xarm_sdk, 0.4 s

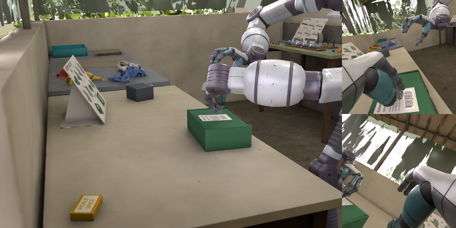R 559 -233 996, 78 25 -57, 55 17 82, 80, tips 21 7 153, 30 108 155, 6 108 154. L 684 9 900, -34 -34 -88, -8 94 -33, 0, tips 20 -51 152, 30 -64 154, 5 -63 154. Base. Camera 1290 1265 1285, -30 -91 -28, -95 32 -3
right.set_servo_cartesian([558.9, -233.2, 996.5, 124.8, -0.1, 107.3])
right.set_gripper_position(573)
right.move_thumb(21.0, 7.5, 153.4)
right.move_index(29.6, 108.1, 154.5)
right.move_middle(6.1, 108.1, 154.3)
left.set_servo_cartesian([684.3, 9.3, 899.6, -159.6, -20.3, 177.8])
left.set_gripper_position(0)
left.move_thumb(19.5, -50.5, 151.6)
left.move_index(30.4, -64.1, 154.4)
left.move_middle(5.3, -63.3, 154.3)
base.move(0.0, 0.0, 0.0)

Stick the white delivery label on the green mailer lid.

right.set_servo_cartesian([557.9, -232.7, 997.2, 124.8, -0.1, 107.4])
right.move_thumb(21.0, 7.1, 153.4)
right.move_index(29.6, 108.6, 154.5)
right.move_middle(6.1, 108.2, 154.3)
left.set_servo_cartesian([684.2, 9.1, 882.7, -159.7, -19.9, 177.9])
left.move_thumb(19.6, -51.2, 151.3)
left.move_index(30.2, -62.3, 153.8)
left.move_middle(5.3, -63.1, 154.2)
base.move(-0.2, 0.0, 0.0)
